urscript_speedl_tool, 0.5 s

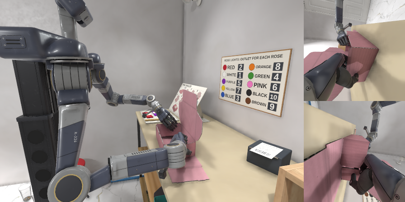R 158 368 651, 73 48 49, -45 -20 87, 0, tips 19 36 107, 20 50 108, 6 46 62, -10 43 56, -22 42 51. L 116 362 885, 68 72 -13, 5 14 99, 14, tips 15 -37 120, 20 -69 124, 4 -65 123, -13 -70 122, -28 -72 109. Base. Camera 414, 0 21 98, 100 2 0

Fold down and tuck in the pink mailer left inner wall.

speedl(in_tool([0.000, 0.000, 0.000, 0.00, 0.00, 0.00]), a=5) # right
rq_move(255) # right
set_thumb([0.000, 0.000, 0.000]) # right
set_index([0.000, 0.000, 0.000]) # right
set_middle([0.000, 0.000, 0.000]) # right
set_ring([0.000, 0.000, 0.000]) # right
set_little([0.000, 0.000, 0.000]) # right
speedl(in_tool([0.030, -0.005, 0.000, -0.26, 0.57, -0.07]), a=5) # left
rq_move(213) # left
set_thumb([-0.005, 0.056, 0.030]) # left
set_index([0.002, -0.027, 0.012]) # left
set_middle([0.000, -0.009, 0.006]) # left
set_ring([0.000, 0.012, 0.000]) # left
set_little([0.000, 0.009, 0.000]) # left
set_base([0.000, 0.000, 0.000])
